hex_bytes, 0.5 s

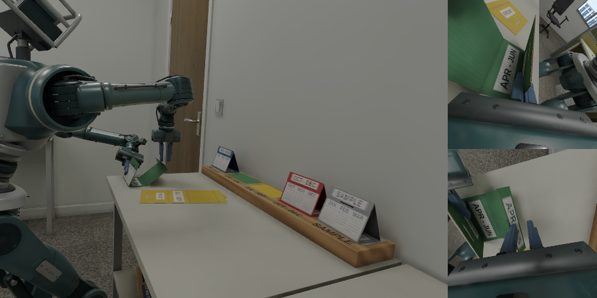R -229 244 1257, 0 100 2, 89 -1 45, 21. L -377 308 1230, 18 49 -85, -82 -40 -40, 1. Base. Camera 340, 1 15 99, 100 -7 0

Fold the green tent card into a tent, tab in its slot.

7F23E97217FA7F1803CF6800800800800800800FFF800800800
